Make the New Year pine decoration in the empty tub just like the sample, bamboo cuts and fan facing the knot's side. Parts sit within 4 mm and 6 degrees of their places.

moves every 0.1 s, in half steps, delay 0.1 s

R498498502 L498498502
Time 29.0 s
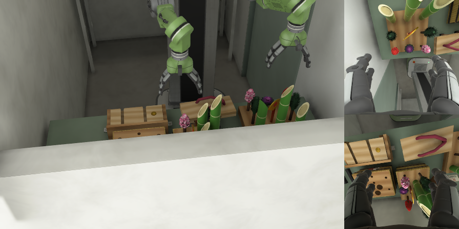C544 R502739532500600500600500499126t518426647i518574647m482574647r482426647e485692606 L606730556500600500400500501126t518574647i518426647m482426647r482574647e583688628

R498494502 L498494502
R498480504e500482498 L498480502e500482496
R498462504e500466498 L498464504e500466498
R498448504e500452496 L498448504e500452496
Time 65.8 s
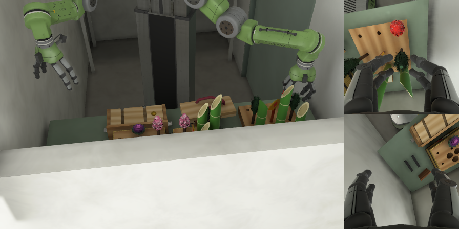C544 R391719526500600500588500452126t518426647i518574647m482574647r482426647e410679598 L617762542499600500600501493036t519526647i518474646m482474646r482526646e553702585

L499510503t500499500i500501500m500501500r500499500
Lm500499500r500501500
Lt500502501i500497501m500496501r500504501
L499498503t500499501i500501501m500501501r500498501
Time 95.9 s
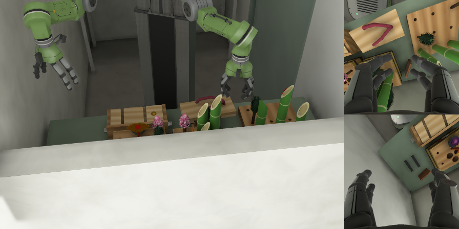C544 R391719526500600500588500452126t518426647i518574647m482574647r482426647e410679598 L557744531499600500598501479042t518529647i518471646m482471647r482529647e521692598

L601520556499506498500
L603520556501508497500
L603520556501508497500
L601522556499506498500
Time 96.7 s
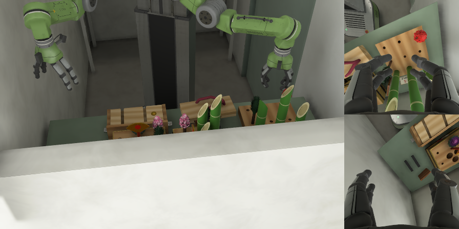C544 R391719526500600500588500452126t518426647i518574647m482574647r482426647e410679598 L599754554499600500596501471042t518529647i518471646m482471647r482529647e534697596

L579532544499506496500
L559532534
L534530521
L515522508501502497500
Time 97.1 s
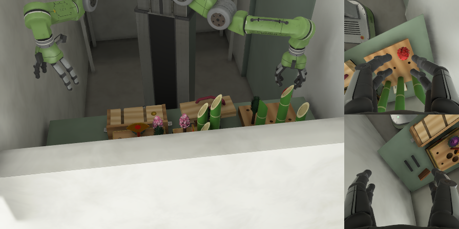C544 R391719526500600500588500452126t518426647i518574647m482574647r482426647e410679598 L614761562499600499595501469042t518529647i518471646m482471647r482529647e544699595

L503516501
L498510501
hold
hold
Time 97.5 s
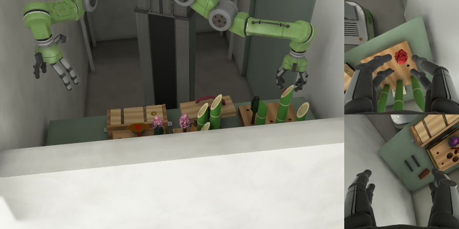C544 R391719526500600500588500452126t518426647i518574647m482574647r482426647e410679598 L615764562500600500595500468042t518529647i518471646m482471647r482529647e546700595

hold
hold
hold
L496498501
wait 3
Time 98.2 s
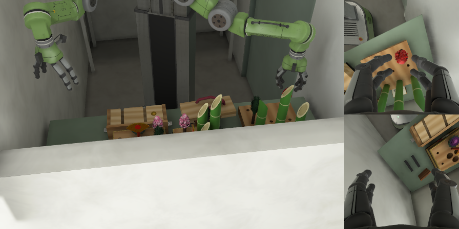C544 R391719526500600500588500452126t518426647i518574647m482574647r482426647e410679598 L615764562500600500595500468042t518529647i518471646m482471647r482529647e545700595

L499514503
L499530503t500497500i500502500m500503500r500497500
L497548503t500495500i500505500m500505500r500495500
L499552503
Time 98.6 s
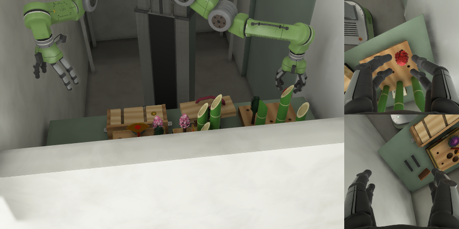C544 R391719526500600500588500452126t518426647i518574647m482574647r482426647e410679598 L615767562500600500595500468041t518528647i518471646m482471647r482529647e546701595

L499544503t500497499m500504499r500496499
L501528502t500494498i500509498m500509498r500491498
L499514503t501500500i500501500m500501500r500499500
Lt500501501m500499501r500501501
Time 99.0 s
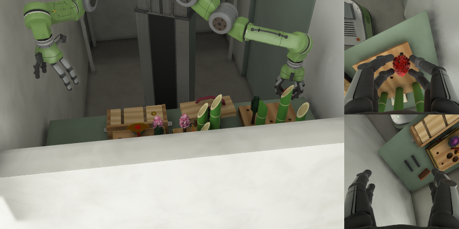C544 R391719526500600500588500452126t518426647i518574647m482574647r482426647e410679598 L615775562500600500595500468032t518524646i518476646m482476646r482524646e546703595

Li500497501r500504501
L499498503t500498501i500501501m500502501r500499501
Lt500495500i500504500m500505500r500495500
Lt500494500i500505500r500495500
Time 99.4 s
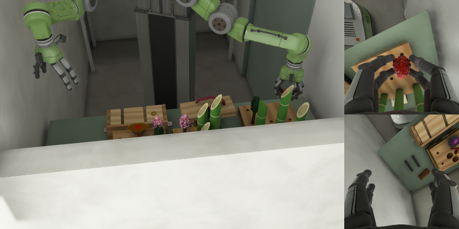C544 R391719526500600500588500452126t518426647i518574647m482574647r482426647e410679598 L615777562500600500595500468030t518523647i518477647m482477647r482523647e546704595

Lt500494500i500505500m500506500r500494500
Lt500498499i500503499m500503499r500497499
Lt500495498i500508497m500509497r500492497
Lt500491496i500513495m500514494r500488495
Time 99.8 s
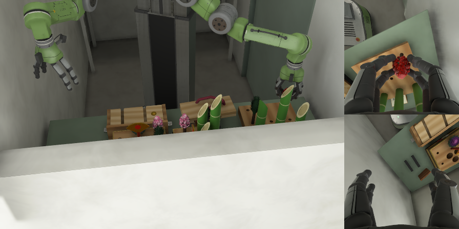C544 R391719526500600500588500452126t518426647i518574647m482574647r482426647e410679598 L615777562500600500595500468024t519519647i518479647m482480647r482519647e546704595

Lt500490496i500513495r500487495
hold
hold
L499482503
